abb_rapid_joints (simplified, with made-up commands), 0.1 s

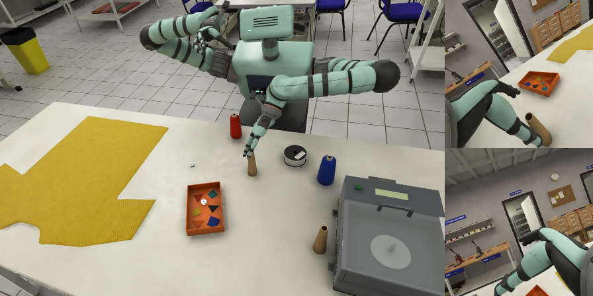R joints 149 83 -70 130 -143 86 -59, 483 -80 1240, 59 76 -27, 80 -54 26, 81, tips 13 -10 103, 18 89 104, 3 90 105. L joints 128 63 -86 120 -134 74 -102, 562 28 944, 11 -31 -94, -99 4 -12, 81, tips 12 8 104, 20 -85 106, 5 -88 105. Torso joints 91. Camera 1198 223 1563, -67 -31 -68, -33 94 -11
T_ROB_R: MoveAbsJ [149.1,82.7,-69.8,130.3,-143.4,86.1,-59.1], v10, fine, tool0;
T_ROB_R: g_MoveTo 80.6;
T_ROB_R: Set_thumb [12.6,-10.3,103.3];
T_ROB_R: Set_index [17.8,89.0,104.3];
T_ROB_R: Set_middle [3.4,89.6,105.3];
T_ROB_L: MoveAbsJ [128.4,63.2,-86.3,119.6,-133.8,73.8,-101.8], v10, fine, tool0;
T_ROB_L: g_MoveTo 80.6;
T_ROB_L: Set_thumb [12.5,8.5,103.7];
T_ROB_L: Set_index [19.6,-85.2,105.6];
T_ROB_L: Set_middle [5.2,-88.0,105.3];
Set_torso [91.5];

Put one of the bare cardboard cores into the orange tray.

T_ROB_L: MoveAbsJ [127.1,62.9,-86.9,120.3,-135.8,73.4,-100.3], v60, fine, tool0;
T_ROB_L: g_MoveTo 58.2;
T_ROB_L: Set_thumb [12.5,-6.5,104.7];
T_ROB_L: Set_index [19.6,-75.2,105.6];
T_ROB_L: Set_middle [5.2,-76.0,105.3];
